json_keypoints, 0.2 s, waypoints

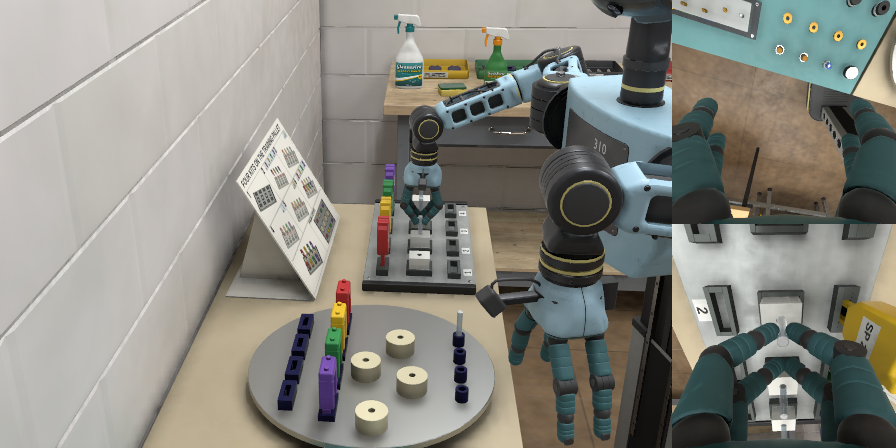R 231 -552 87, 2 -4 -100, 96 -27 3, 4, tips 19 -11 130, 19 9 131, -19 6 130, -19 -6 130. L 358 442 338, 0 0 -100, 0 -100 0, 112, tips 19 66 131, 19 -66 131, -19 -66 131, -19 66 131. Base. Camera 688 1088 843, -14 -90 -42, -99 16 -2
{"right": {"points": [229.0, -546.9, 206.7, 219.8, -548.6, 86.5, 243.1, -555.1, 87.2], "thumb": [18.6, -11.3, 130.4], "index": [18.6, 9.1, 130.8], "middle": [-18.6, 6.3, 130.1], "ring": [-18.6, -6.2, 130.1]}, "left": {"points": [358.0, 442.7, 457.9, 357.8, 376.6, 338.0, 357.8, 508.3, 337.8], "thumb": [18.6, 66.1, 131.0], "index": [18.6, -66.1, 131.0], "middle": [-18.6, -66.1, 131.0], "ring": [-18.6, 66.1, 131.0]}, "base": [0.0, 0.0, 0.000]}

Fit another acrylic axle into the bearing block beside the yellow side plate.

{"right": {"points": [228.7, -546.7, 206.1, 221.4, -549.1, 85.9, 240.6, -554.5, 86.5], "thumb": [18.6, -7.0, 128.9], "index": [18.6, 3.0, 128.7], "middle": [-18.6, 1.7, 128.1], "ring": [-18.6, -1.5, 128.0]}, "left": {"points": [358.2, 442.4, 458.1, 357.9, 376.4, 338.2, 357.9, 508.1, 338.0]}}
